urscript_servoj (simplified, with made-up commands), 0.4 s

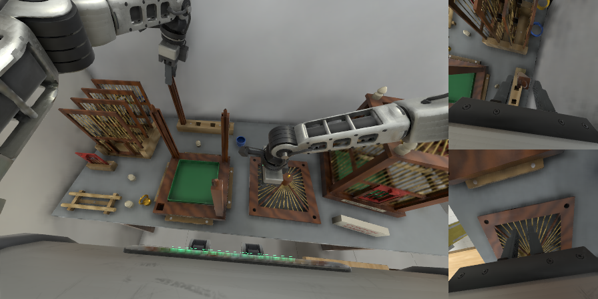R joints 84 33 -118 115 -109 64 -1, 335 -116 65, 0 0 -100, 100 -2 0, 20. L joints 98 11 -110 38 -88 93 -66, 613 230 263, 0 34 -94, 100 -2 0, 43. Torso joints 427. Base. Head 4 55. Camera 112 5 549, 57 4 -82, 7 -100 0
right: servoj([1.4684, 0.5842, -2.0621, 2.0130, -1.9081, 1.1242, -0.0191])
right: rq_move(209)
left: servoj([1.7189, 0.1994, -1.9265, 0.6702, -1.5385, 1.6278, -1.1572])
left: rq_move(156)
set_torso([0.427])
set_base([0.000, 0.000, 0.0000])
set_head([0.0696, 0.9579])

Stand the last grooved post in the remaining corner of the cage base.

left: servoj([1.6722, 0.2232, -1.9371, 0.6824, -1.5548, 1.5750, -1.1530])
set_base([0.000, 0.000, -0.0002])
